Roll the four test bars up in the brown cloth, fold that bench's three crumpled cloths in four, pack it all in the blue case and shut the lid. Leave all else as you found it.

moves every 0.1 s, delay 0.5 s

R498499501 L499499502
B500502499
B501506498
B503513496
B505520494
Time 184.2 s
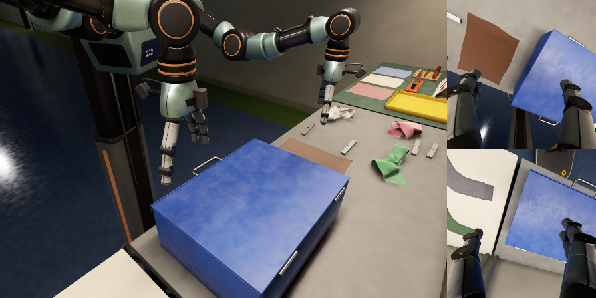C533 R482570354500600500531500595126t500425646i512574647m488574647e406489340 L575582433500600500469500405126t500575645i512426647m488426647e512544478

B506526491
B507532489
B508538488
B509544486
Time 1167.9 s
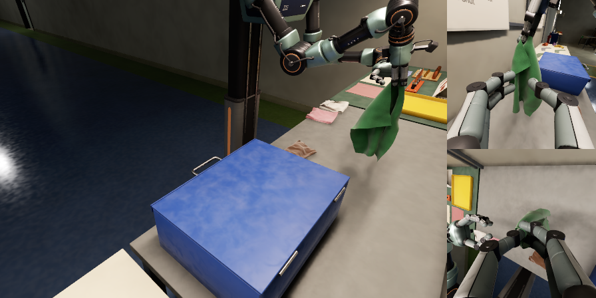C533 R640567456542587525458543420000t500501644i512504647m488504646e564556487 L653579489468518407405500532020t500519645i512482647m488482646e612572597

L499499500
hold
hold
hold
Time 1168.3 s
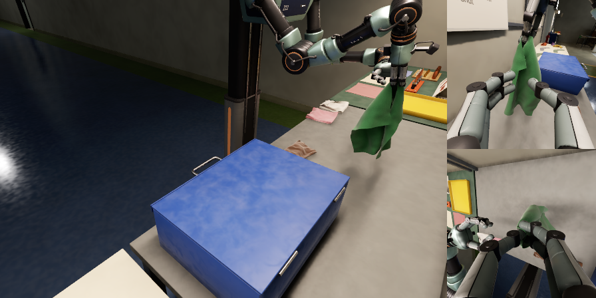C533 R639567456539588526452543424000t500501644i512504647m488503646e565556487 L653579489467517407406500534020t500519645i512482647m488482646e613572596

hold
hold
hold
hold
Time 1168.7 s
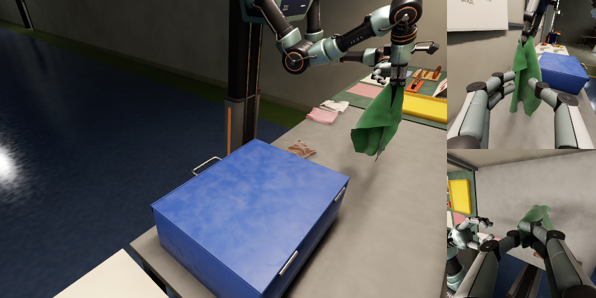C533 R640567456539588526452543423000t500501644i512504647m488503646e565556487 L653579489467518407406500534020t500519645i512482647m488482646e613572596

hold
hold
hold
hold
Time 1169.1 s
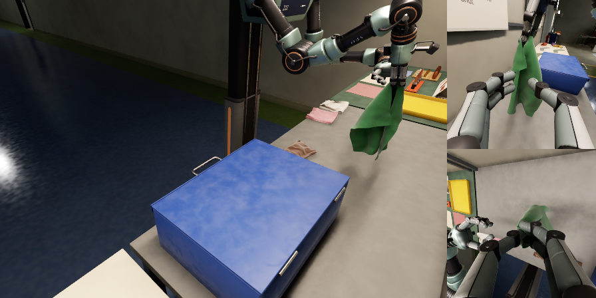C533 R640567456539588525452543423000t500501644i512504647m488503646e565556487 L653579489467517407406500534020t500519645i512482647m488482646e613572596

hold
hold
hold
hold
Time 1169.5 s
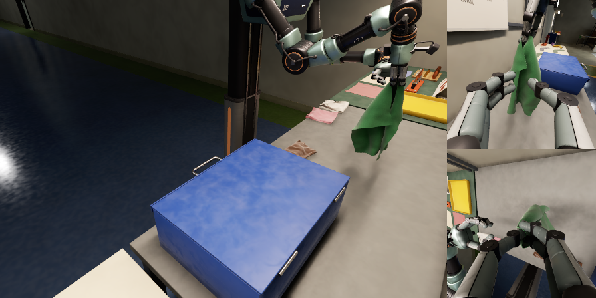C533 R640567456539588525452543423000t500501644i512504647m488503646e565556487 L653579489467517407406500534020t500519645i512482647m488482646e613572596

hold
hold
hold
hold
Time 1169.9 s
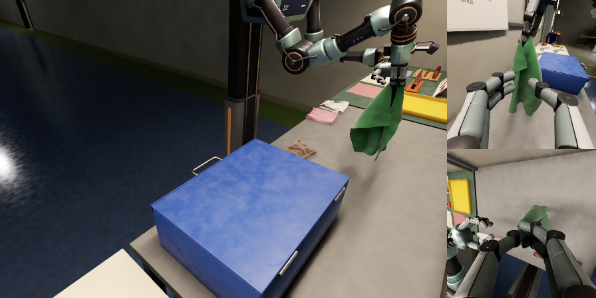C533 R640567456539588525452543423000t500501644i512504647m488503646e565556487 L653579489467517407406500534020t500519645i512482647m488482646e613572596

hold
hold
hold
hold
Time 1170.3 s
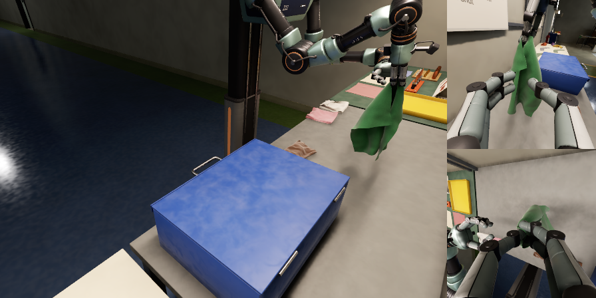C533 R640567456539588525452543423000t500501644i512504647m488503646e565556487 L653579489467517407406500534020t500519645i512482647m488482646e613572596

hold
hold
hold
hold
R499499501502505501500
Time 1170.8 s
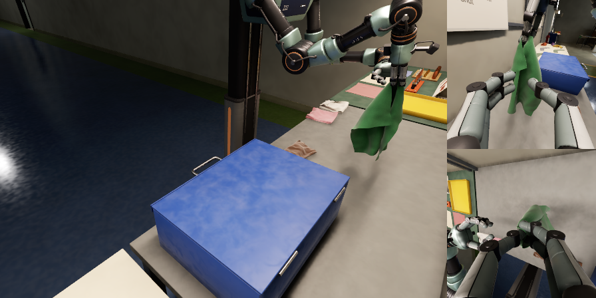C533 R640567456539588525452543423000t500501644i512504647m488503646e565556487 L653579489467517407406500534020t500519645i512482647m488482646e613572596

R500499501504510502500
R500499501505513503500
R499499501506513503500
R499499502506512502500
R499500502505512502500
R499499501505512503500
